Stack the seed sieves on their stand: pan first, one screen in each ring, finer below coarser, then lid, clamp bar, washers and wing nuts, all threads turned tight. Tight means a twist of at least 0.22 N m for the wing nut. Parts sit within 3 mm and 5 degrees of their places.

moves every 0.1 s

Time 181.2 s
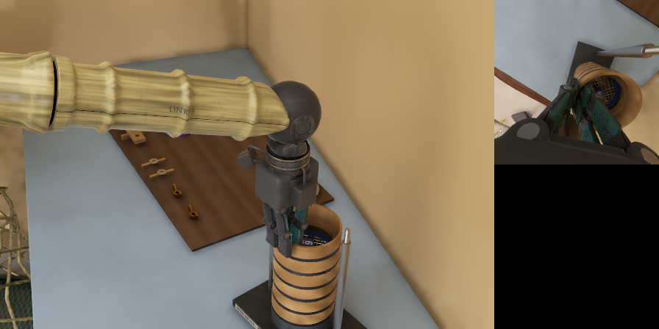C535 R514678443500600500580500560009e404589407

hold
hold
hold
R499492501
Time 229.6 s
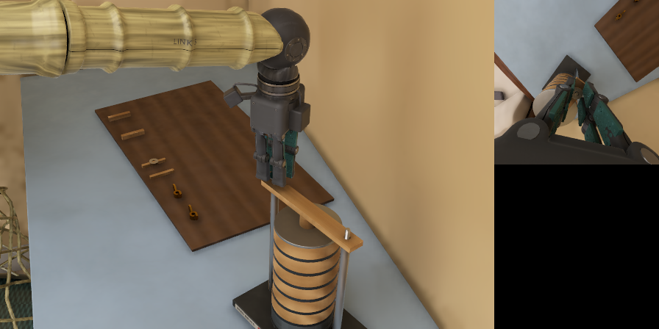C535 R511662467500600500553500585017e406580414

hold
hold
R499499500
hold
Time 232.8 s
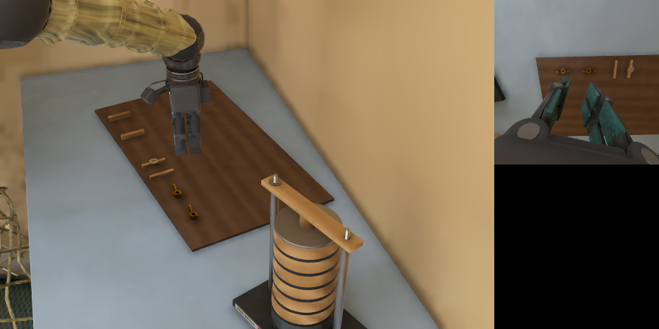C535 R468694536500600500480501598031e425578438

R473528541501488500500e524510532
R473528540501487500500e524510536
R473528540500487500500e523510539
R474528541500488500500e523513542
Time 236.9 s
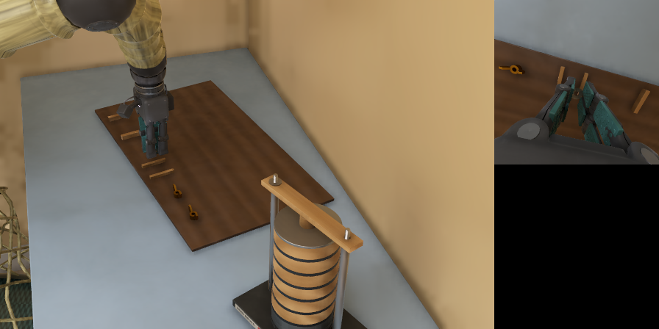C535 R448718568500600500456500590017e445588472

R523468464500510500500e480482456
R525470462500510500500e479486455
R526472461499510500500e479489457
R526473460499510500500e478491460
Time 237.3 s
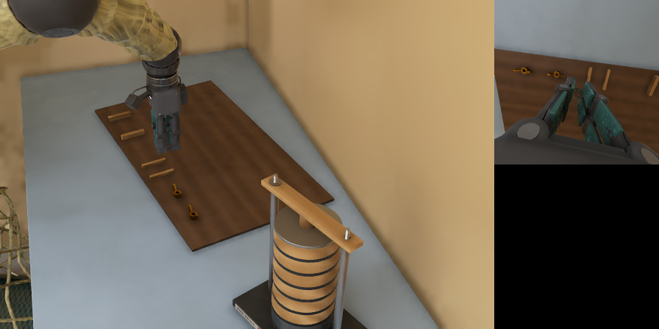C535 R458705552500600500470500595017e436582453

R526472460499510500500e477491462
R526472461499510500500e478493466
R526473461499510500500e478494467
R526473460499510500500e477495469
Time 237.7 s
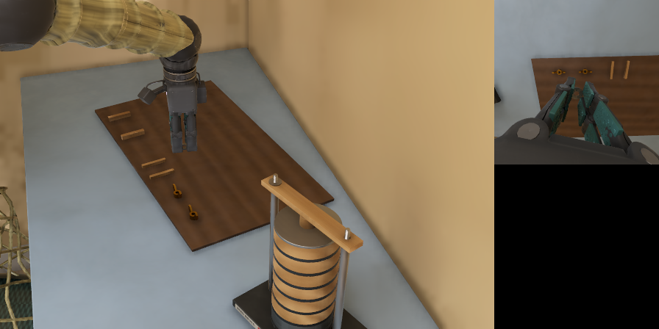C535 R469692534500600500485500599017e425579436

R527473460499510500500e478496471
R526472461500510500500
R527472461500510500500
R526473461499510500500
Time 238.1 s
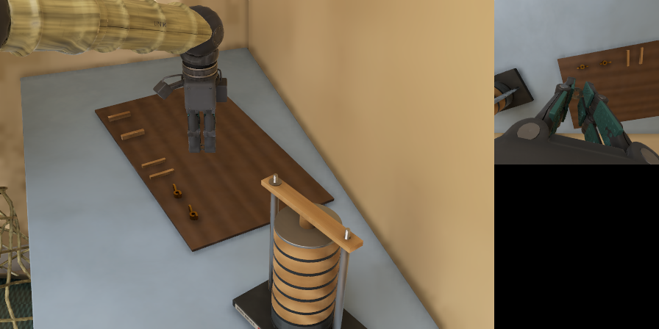C535 R480680516499600501500499600017e415578424

R526472461499510500500e483498482
R526472461499510499500e484500483
R527472460499510499500e486499486
R526473460499510500500e488499489
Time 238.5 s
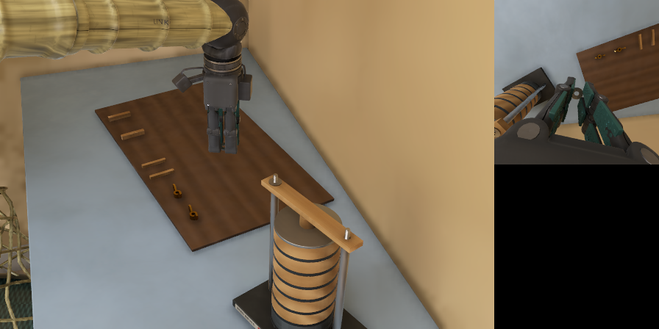C535 R491668498500600501515499599017e408578417

R526473461499510500500e490499492
R527475460499510500500e492499493
R528477459499510500500e495500495
R530483458499511499500
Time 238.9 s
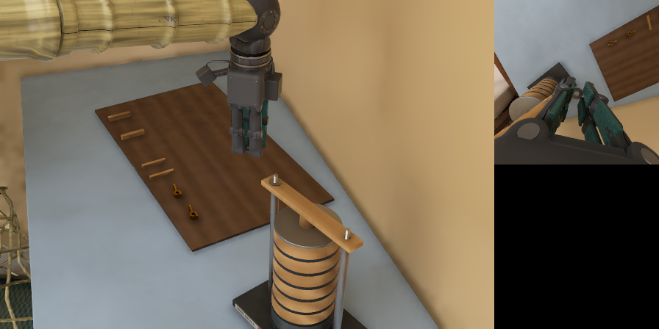C535 R502657479499600501530500595017e404578414

R530491457499511499500
R531497456499510500500
R531501455499510500500e507510500
R532504455499510499500
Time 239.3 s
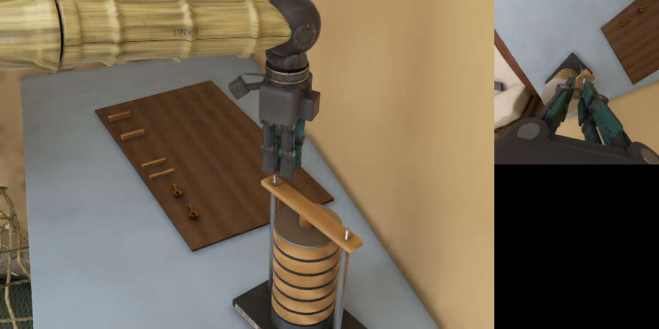C535 R515654459499600501545500589017e405581413

R532505455499509499500
R529506459
R526506465
R520505475
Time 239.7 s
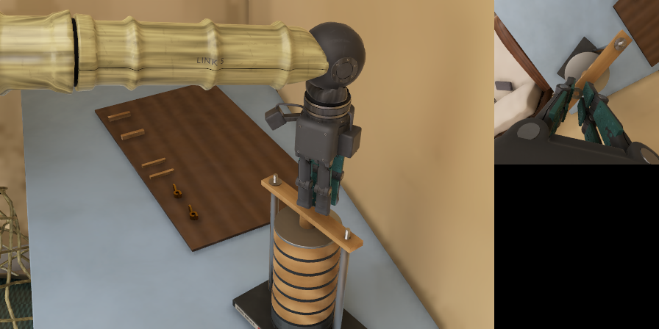C535 R527657441499600501552500585017e411585415

R513503484
R506502493
Re501504498
hold
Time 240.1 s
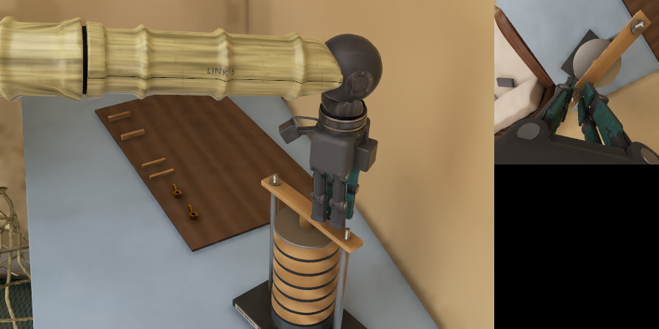C535 R530658436500600500552500585017e413587416

hold
hold
hold
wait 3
R500499502
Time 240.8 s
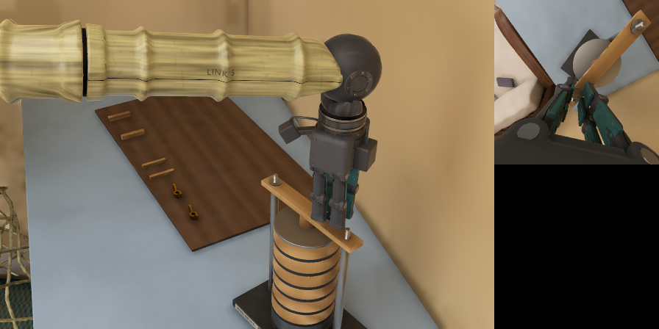C535 R530658436500600500552500585017e413587416

hold
hold
hold
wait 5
R507501496
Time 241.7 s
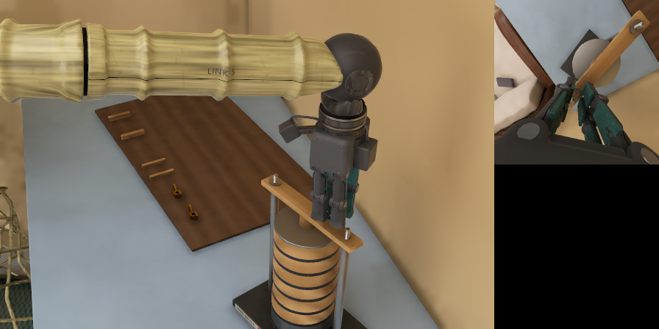C535 R531658436500600500552500585017e413587416

R514504492
R514505492500501500500
R510505495
R504504498
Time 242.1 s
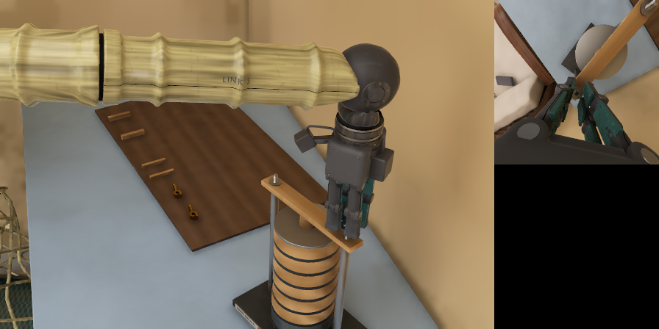C535 R536660433499600500553500585017e417590419

R500503500
R499504501
R500505501
hold
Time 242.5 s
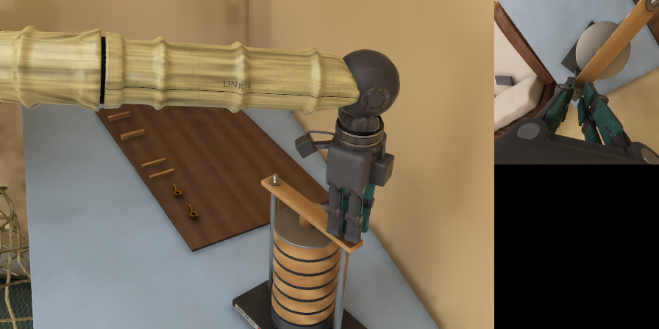C535 R536662433500600500553500585017e418590419

hold
hold
hold
hold
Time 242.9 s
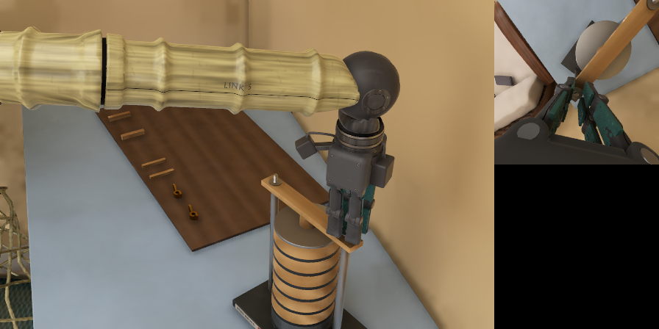C535 R536662433500600500553500585017e418590419

R499504500
R499507500500500500514
R499505501
hold
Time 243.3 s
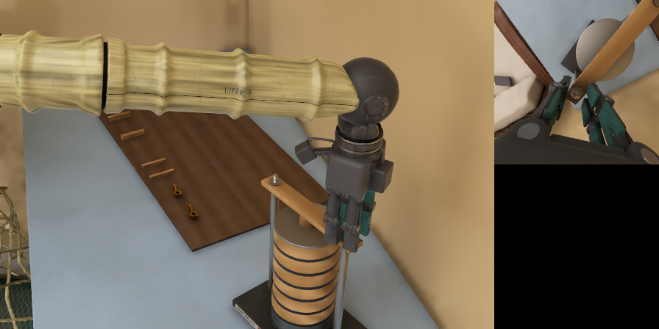C535 R536664433500600500553500585031e418591419

R500500501
R500498501
R500490501
R499481502
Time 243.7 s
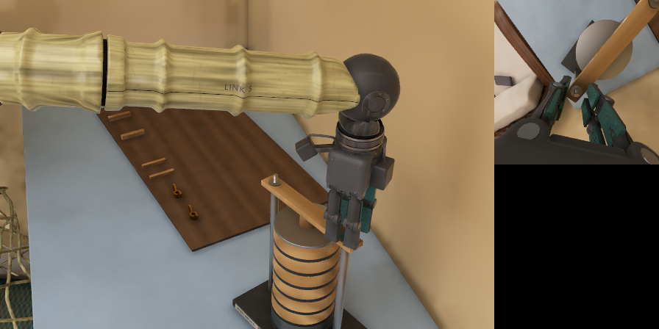C535 R536662433500600500553500585031e418591419

R493476508500501500500
R486477516500503500500e489488495
R477483528500506500500e484486492
R470490537500507500500e481485491
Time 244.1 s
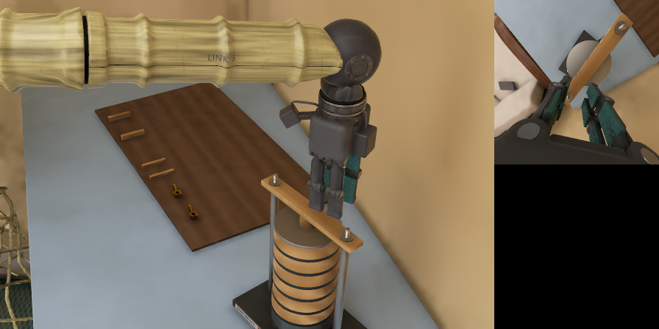C535 R531654440500600500557500582031e413585417

R465495543500507500500e482484492
R464498544500507501500e484486493
R464500543501507501500
R465502543501507501500
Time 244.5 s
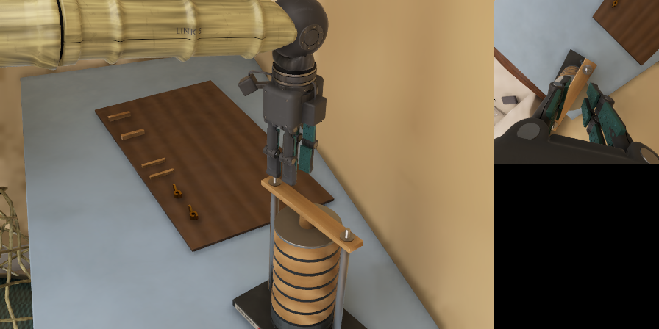C535 R516653458500600500565500576031e405579414

R465505542500508501500
R465510542500508501500e493491501
R468520540501507501500e498497501
R472529536501507501500e502499503
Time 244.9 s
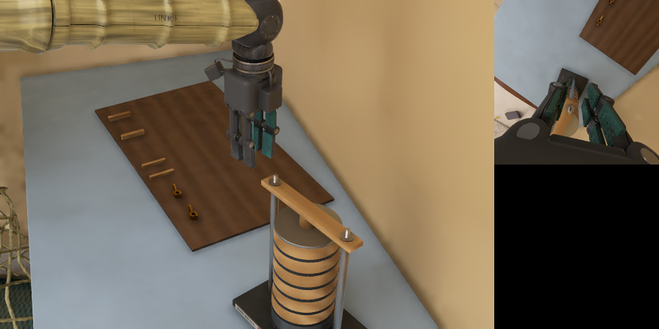C535 R500660478500600500574500567031e402574415

R475536534501507501500e507500506
R477539533500506500500e510502508
R479539532500506500500
R479540531501507500500
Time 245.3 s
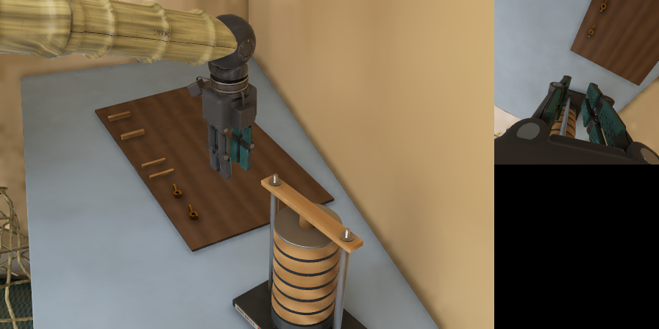C535 R491677493500600500580500560031e407574419

R479541530501507501500
R480541530500506500500e519505516
R480541530500506500500
R480540530501507500500
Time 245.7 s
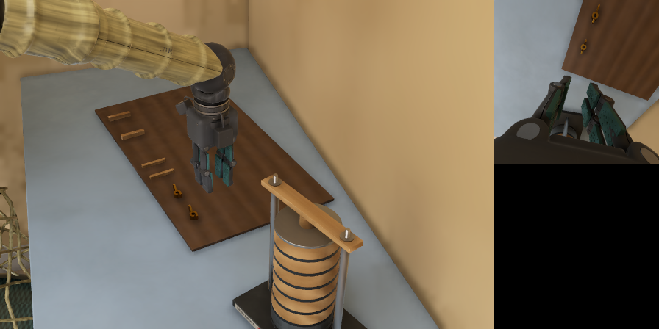C535 R483695506500600500586500551031e415576426

R480540530501507500500
R480539530500506500500e523508526
R480536529500504500500
R482531525
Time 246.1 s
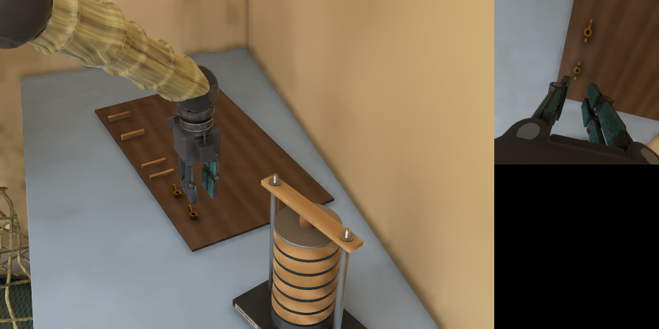C535 R475712519500600500590500545031e425578438

R486522519
R491514513
R496506506
hold
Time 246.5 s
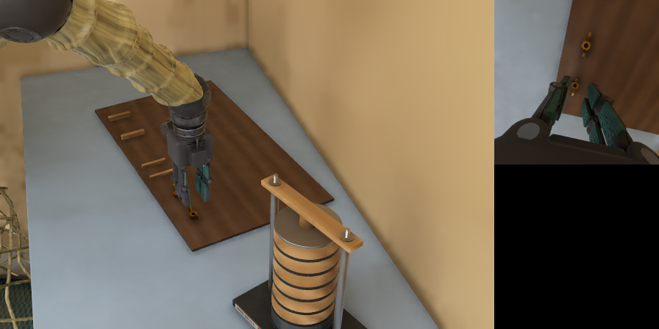C535 R472717523500600500589500545031e430579445

hold
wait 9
R500500500
hold
hold
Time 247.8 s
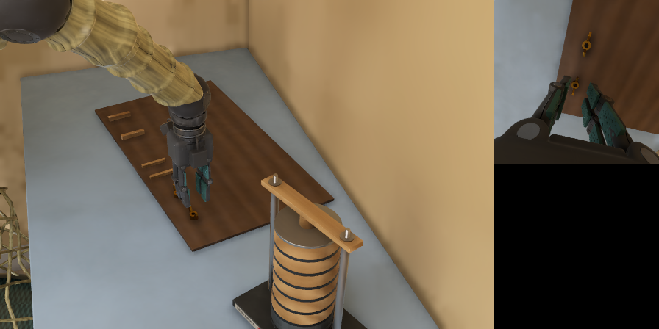C535 R472717523500600500589500545031e430580444

R499514498500499500500e505510499
R498527497500498500500
R499528498
R500520500
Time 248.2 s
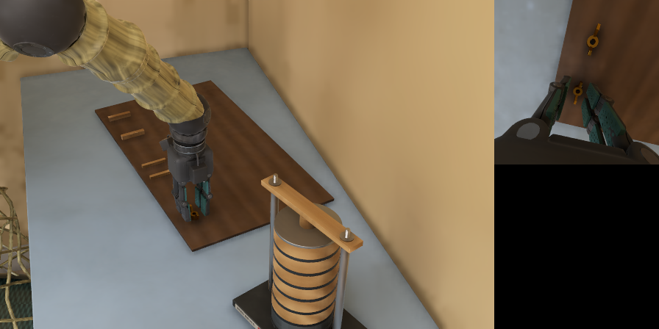C535 R472727522500600500589500546031e433584446

R500512501500500500500
R499508500
R499508500500500501468
hold
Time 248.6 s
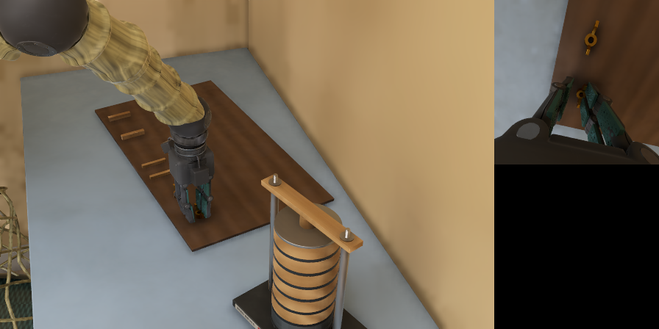C535 R472728523501600500589499546016e434585447

hold
hold
hold
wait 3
R498503498
